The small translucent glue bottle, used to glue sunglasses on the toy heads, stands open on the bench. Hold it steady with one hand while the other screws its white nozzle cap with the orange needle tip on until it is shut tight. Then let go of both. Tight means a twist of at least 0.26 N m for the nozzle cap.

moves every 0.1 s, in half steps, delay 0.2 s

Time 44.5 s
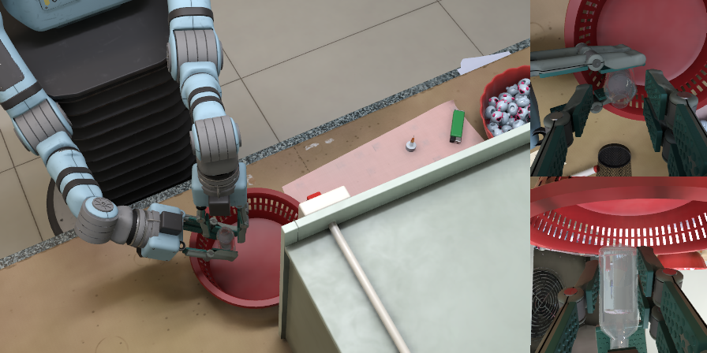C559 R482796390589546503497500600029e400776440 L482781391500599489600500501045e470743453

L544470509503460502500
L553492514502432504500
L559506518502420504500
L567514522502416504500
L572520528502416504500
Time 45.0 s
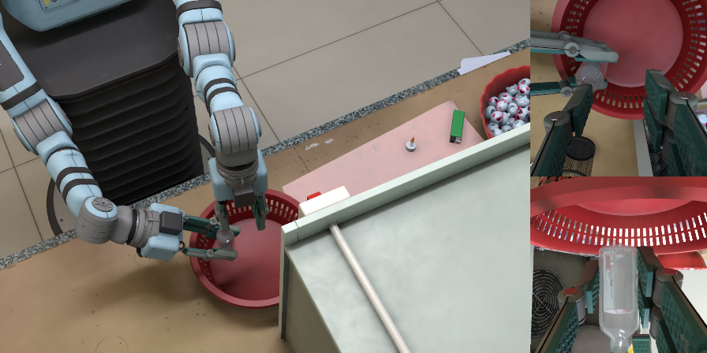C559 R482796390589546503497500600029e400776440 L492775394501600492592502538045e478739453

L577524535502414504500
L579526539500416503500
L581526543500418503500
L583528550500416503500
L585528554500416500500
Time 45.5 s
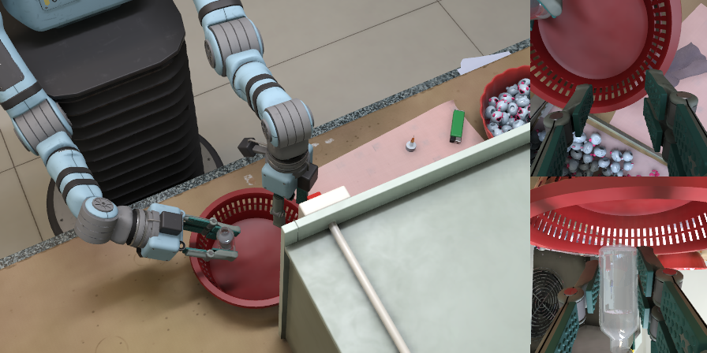C559 R482796390589546503497500600029e400776440 L513781402502600495535504593045e491744459

L584528558500416500500
L584528561500416500500
L585528567500416500500
L583526570500416500500
L580524573499414502500
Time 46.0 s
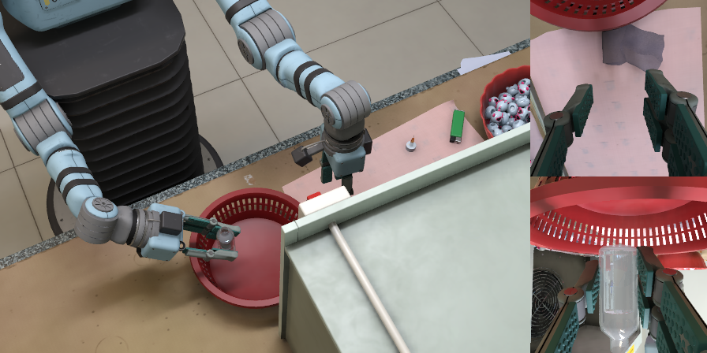C559 R482796390589546503497500600029e400776440 L537789418503600497456504590045e504750470

L576522572497416500500
L571520571497416500500
L567520570497416500500
L561518568497418500500
L558518566497416500500
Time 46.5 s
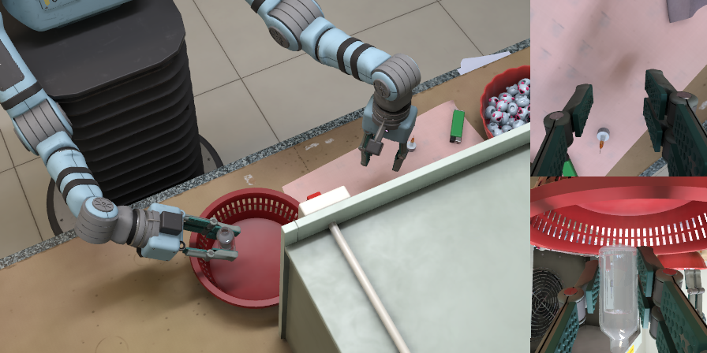C559 R482796390589546503497500600029e400776440 L558796438503600497404504529045e516751483

L548516558497416500500
L539516551498418499500
L532522543500428500500
L522526530500444500500
L510516516498468499500
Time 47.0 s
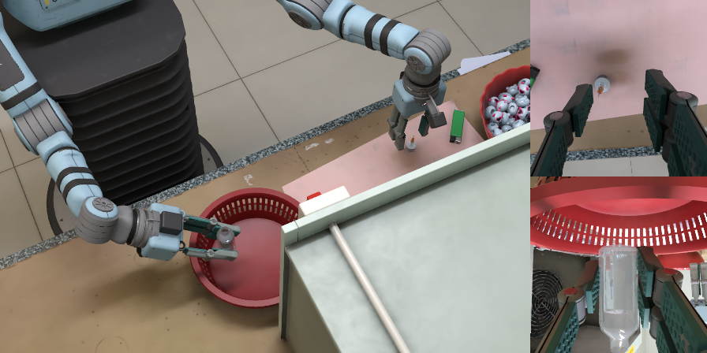C559 R482796390589546503497500600029e400776440 L572801454503600498412502452045e523750493

hold
L500500500
hold
L500502500500500500497
L498518499
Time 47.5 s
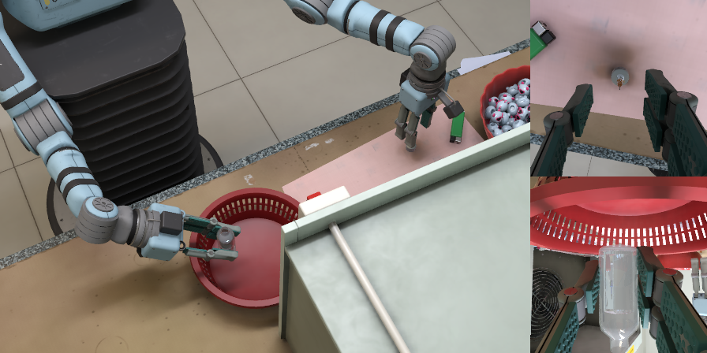C559 R482796390589546503497500600029e400776440 L574804458504600498423502436045e523751494

L500536497500500500496
L498544499
L498542499500500500497
L501536498
L501526498
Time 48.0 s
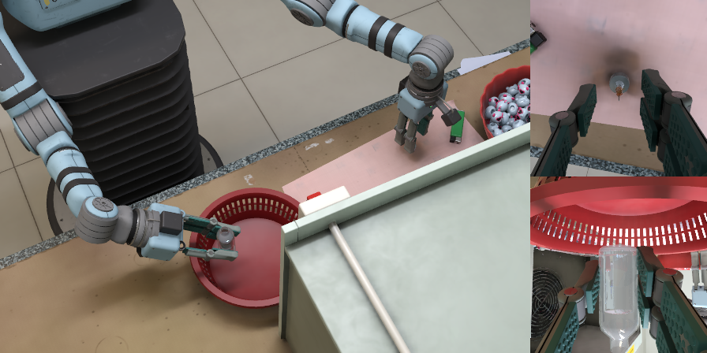C559 R482796390589546503497500600029e400776440 L574812457503600498424501435037e522751492

L501512498
L500504500
hold
L500500500501500498464
hold
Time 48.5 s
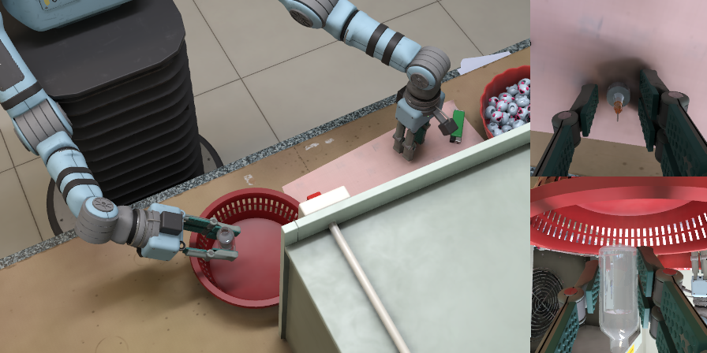C559 R482796390589546503497500600029e400776440 L574817457503600498424501435036e522749490

hold
hold
hold
hold
L497496498500502500500
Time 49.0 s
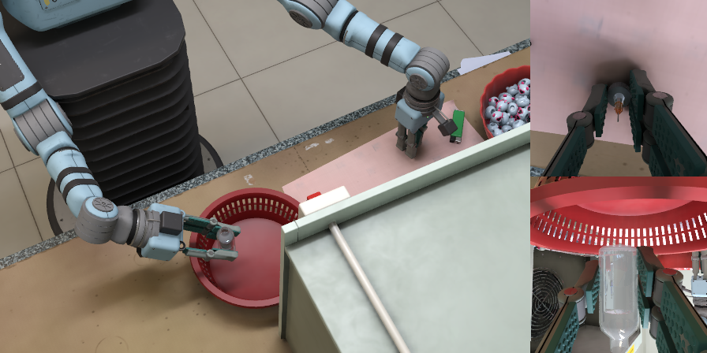C559 R482796390589546503497500600029e400776440 L574817457504600498424502435019e522749490

L492474484499506502500
L483454466500508503500
L468448444502512501500
L453452427502514501500
L443456420503516502500
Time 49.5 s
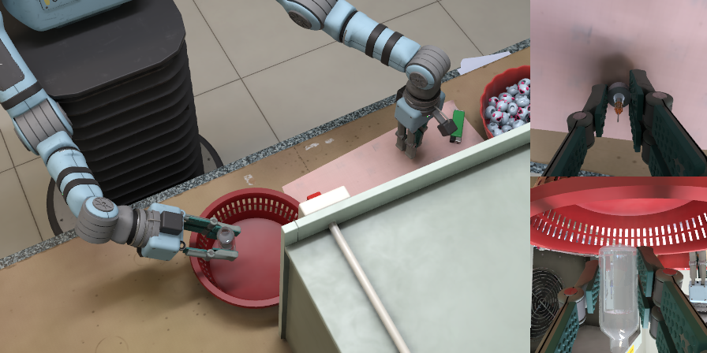C559 R482796390589546503497500600029e400776440 L571811452503600498421502439019e520749487

L438460421502516504500
L436462427500516503500
L430462427500518503500
L429466432500518503500
L425464434500518503500
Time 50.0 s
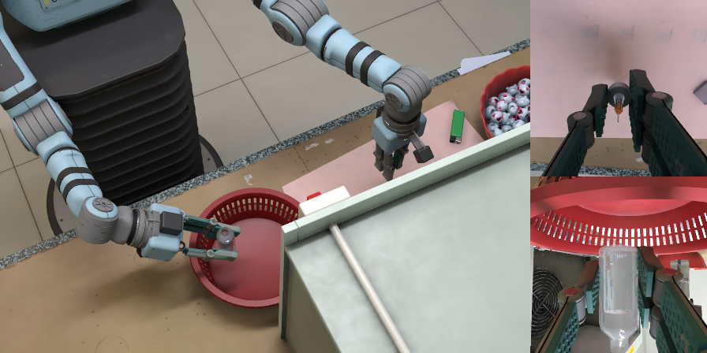C559 R482796390589546503497500600029e400776440 L555799431502600499412502452018e512744473

L423464440500516503500
L419464441500518503500
L418464446500518503500
L415464449502518501500
L413464452502518501500
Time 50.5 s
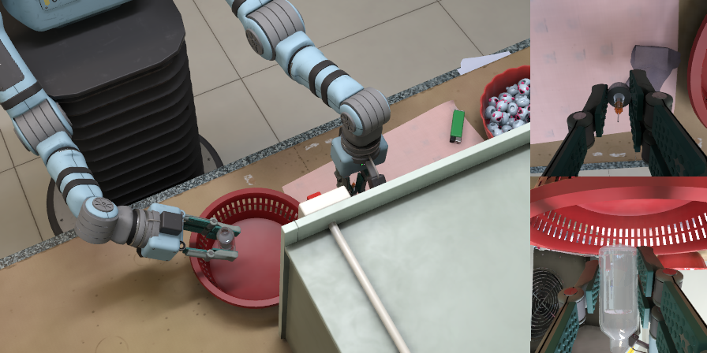C559 R482796390589546503497500600029e400776440 L534789413501600500405501468018e500740462

L411462455499518502500
L410462460499518502500
L409464464500518503500
L406466467500518503500
L404468470499518502500
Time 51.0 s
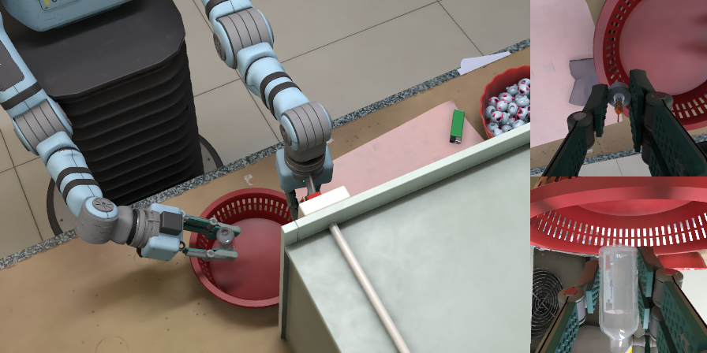C559 R482796390589546503497500600029e400776440 L510779401501600500401501485018e487734454

L409474477499518502500
L418482481500516503500
L437496489502512501500
L458510495
L480510497499502502500
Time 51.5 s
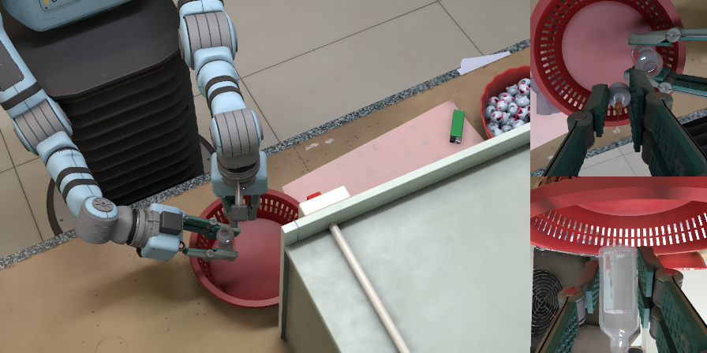C559 R482796390589546503497500600029e400776440 L486772394501600500400501501018e474731450

hold
L500500500
hold
L500502500498500499500
L499508494485502496500
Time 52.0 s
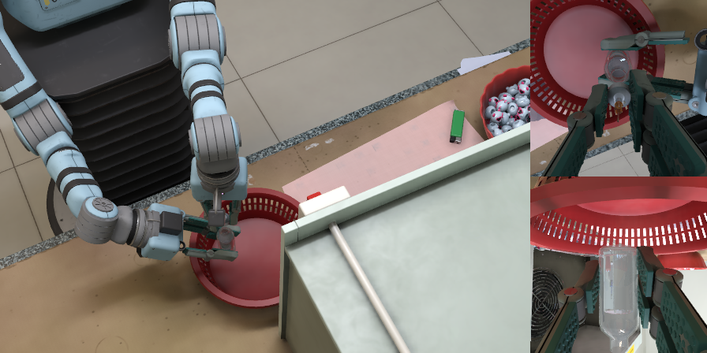C559 R482796390589546503497500600029e400776440 L482774393500600500400500503018e472732450

L497514490475502493500
L499516494482500494500
L500514500
L500510500498500499500
hold
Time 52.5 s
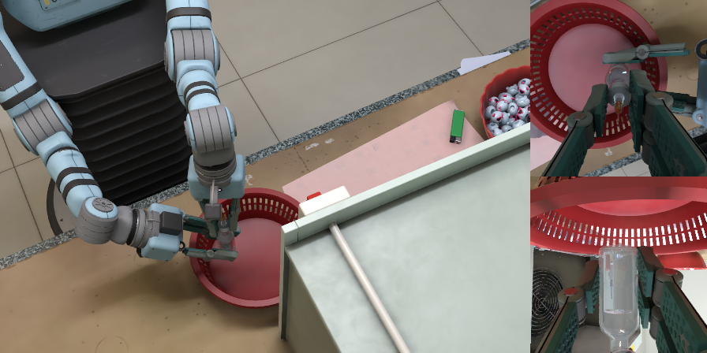C559 R482796390589546503497500600029e400776440 L482777392504599487400504503018e468744453

L498504499
R502496501498500499500 L497504498
L498502496
L501502496502500501500
L502504494508500503500
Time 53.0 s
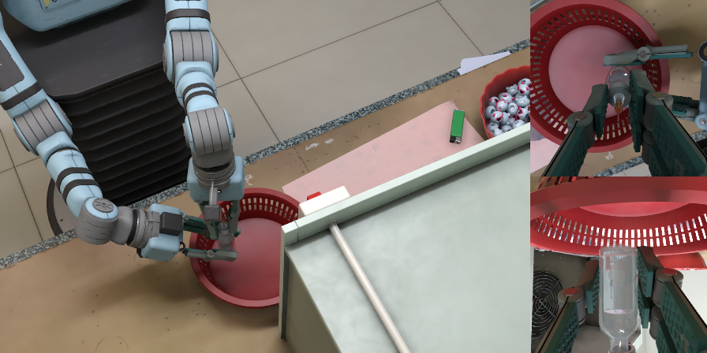C559 R482796390589545503497499600029e400776440 L482777391504599487400505503018e468744453

L502504491515500504500
L502504491516502505500
R499498502 L500502497511500506500
L500500503505498504500
L499502504
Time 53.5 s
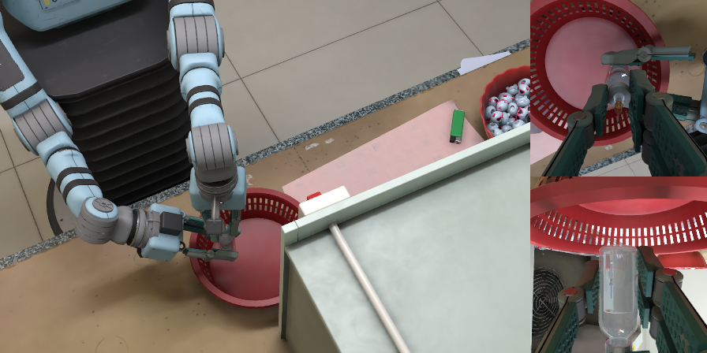C559 R482796390589546503497499600029e400776440 L482778390501600499400501504018e472726450

hold
hold
L499502502502544501500
L499502502502588501500
L499502502502602501500
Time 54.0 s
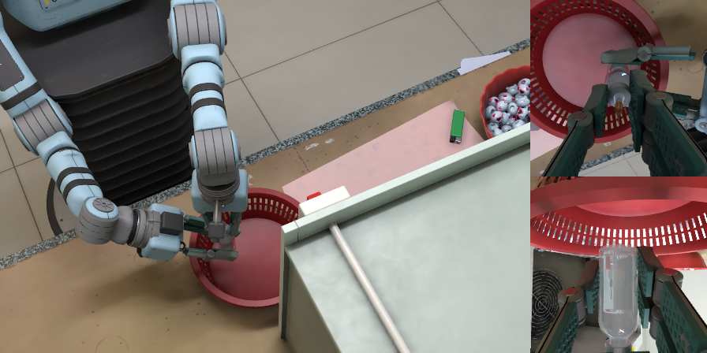C559 R482796390589546503497499600029e400776440 L482778390501600500400501508018e473724450

L499504504502602501500
L500502503502602501500
L500504503502604501500
L500504503502604501500
L500502503502604501500
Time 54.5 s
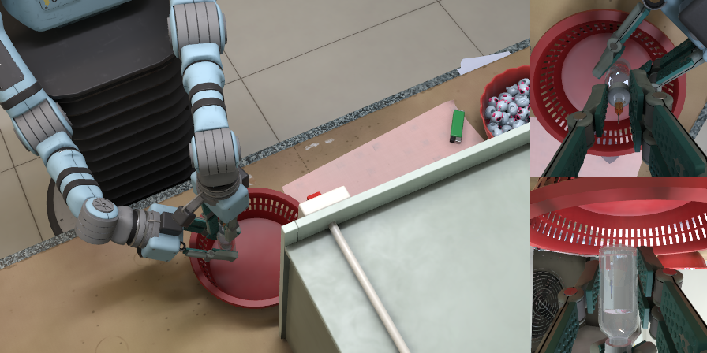C559 R482796390589546503497499600029e400776440 L482779390500600500449500586018e473724450

L500502503500602500500e499506502
L500502503501604498500
L500504503501604498500
L499504502500604500500
L499502502500602500500
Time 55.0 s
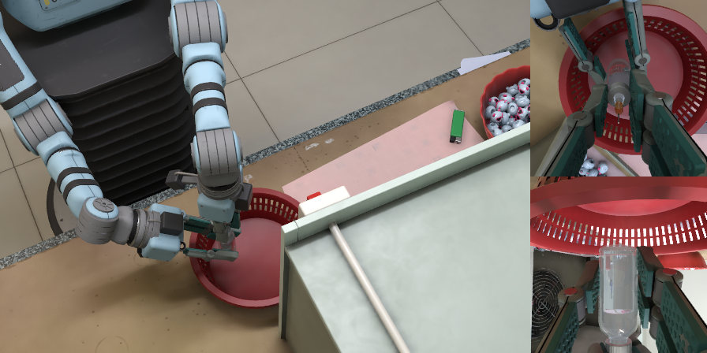C559 R482796390589545503497499600029e400776440 L482779390500600500544500590018e473723450

L500502503501604498500
L502504501500604500500
L500504500500604500500
L500502500500604500500e496506502
L500502500500604500500
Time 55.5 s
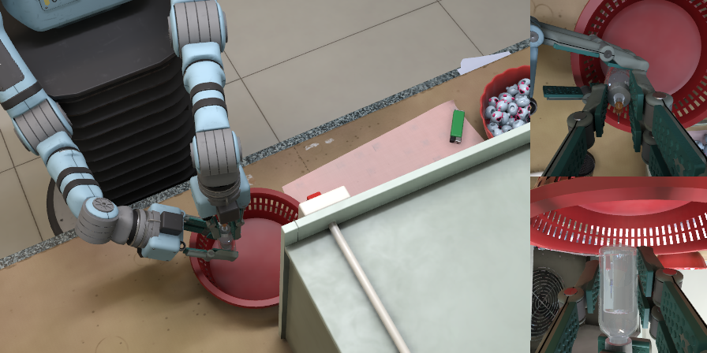C559 R482796390589546503497500600029e400776440 L482779390499600500599501514018e473723450

L500504500500604500500
Re500496500 L500502500500606500500e499508502
L500504500500602500500
L500504500499602502500
L500504500499604502500
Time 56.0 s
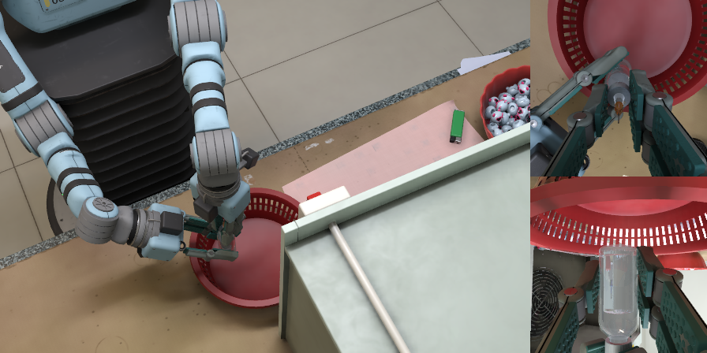C559 R482796390589546503497500600029e400776440 L482779390500600501567500425018e473723450

L500504500499602502500
L498504499500604500500
L498504499500604500500
L500504500500602503500
Re500498500 L500504500500604503500e502506501
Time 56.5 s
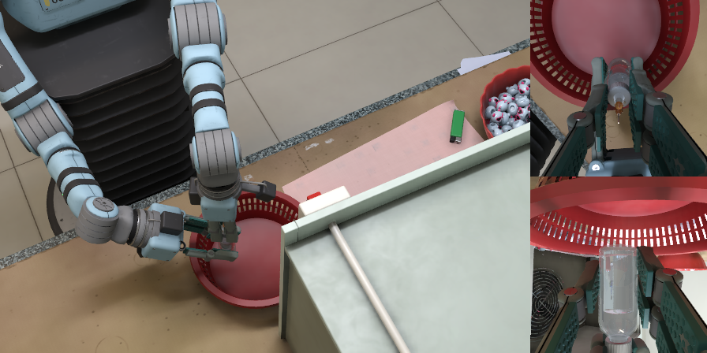C559 R482796390589546503497500600029e400776440 L482779390501600501475501403018e473724450

L500502500500604503500
Re499498502 L499504502500596503513e500506500
L499504502500562503500
hold
hold
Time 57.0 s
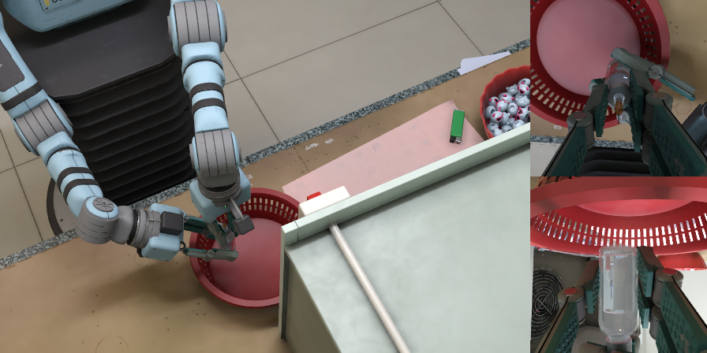C559 R482795390589546503497500600029e400776440 L482779390500600500408500461022e473724450

L500498500500494500500
L500498500500466500500
L499500502500436500500
L500500500500422500500
L500500500500426500500
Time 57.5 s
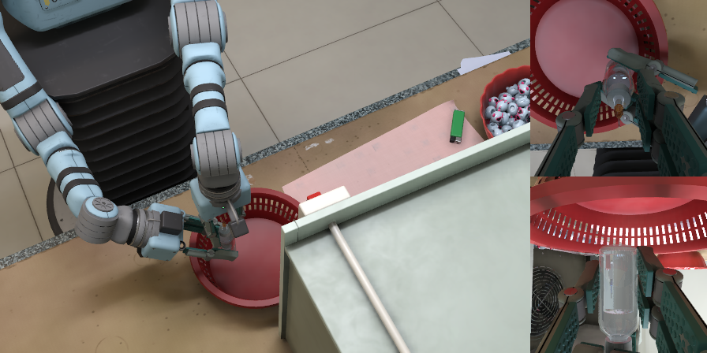C559 R482795390589545503497500600029e400776440 L482780390500600500414500448032e473724450

L500500500500456500500
L499500502500486500500
hold
L500498500500500500469
hold
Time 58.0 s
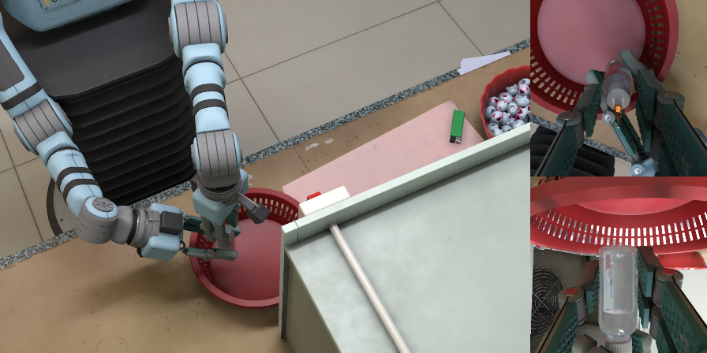C559 R482796390589545503497500600029e400776440 L482780390499600500444500417032e473725450

hold
L500500500
hold
hold
L500500500500504500500
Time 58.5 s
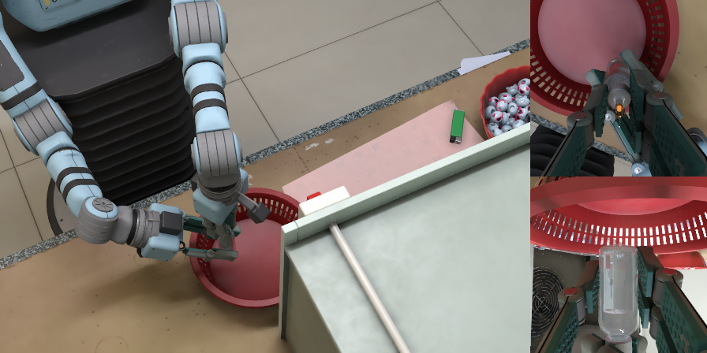C559 R482796390589545503497500600029e400776440 L482780390499600500444500417019e473724450

L500500500500526500500
L500500500500548500500e496506502
L500500500500556500500
L500500500500558500500
L500498500500550500500
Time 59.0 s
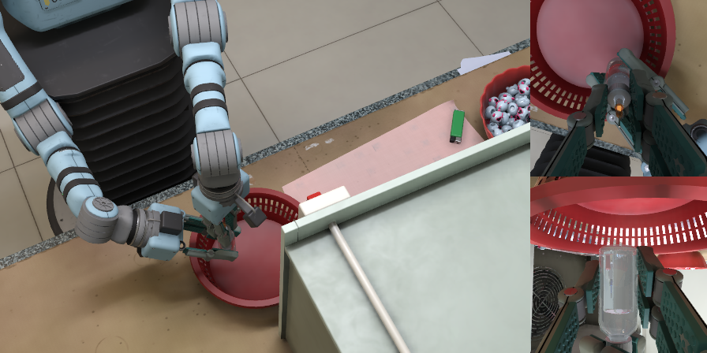C559 R482796390589546502498500600029e400777440 L482780390500600500426500433018e473724450

Re498496496 L500500500500536500500e499510502
L500500500498522499500
L500500500498516499500
hold
hold
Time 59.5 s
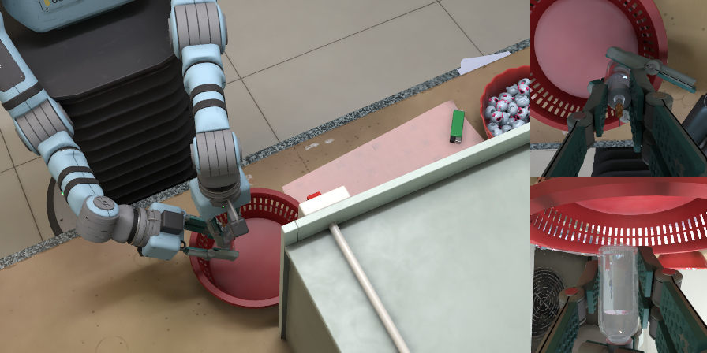C559 R482795390589546502498500600028e400777440 L482779390500600500408500462019e473727450

L502500501500502500513
hold
hold
hold
L500500500500494500500
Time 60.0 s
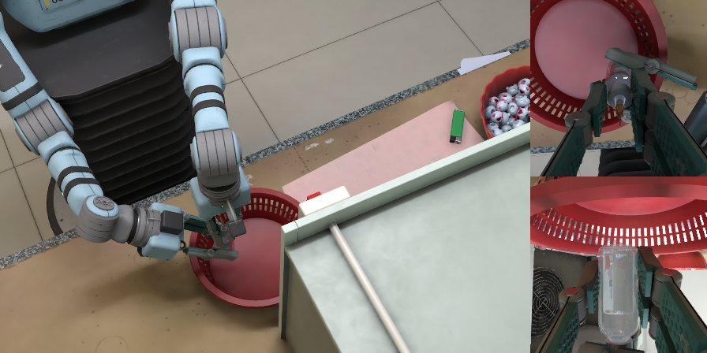C559 R482796390589545503497500600028e400776440 L482780390500600500407500464032e473727450

L500500500500456500500
L500500500500420500500
L500500500500440500500
hold
L500498500500498500500
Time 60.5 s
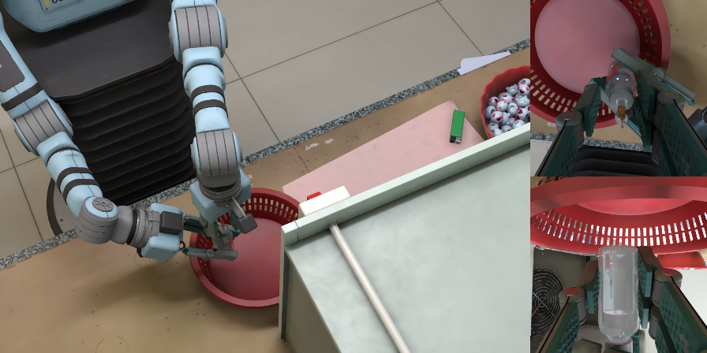C559 R482796390589545503497500600028e400776440 L482780390500600500426500433032e473726450

L500498500500500500469
hold
hold
hold
L499500502501504498500
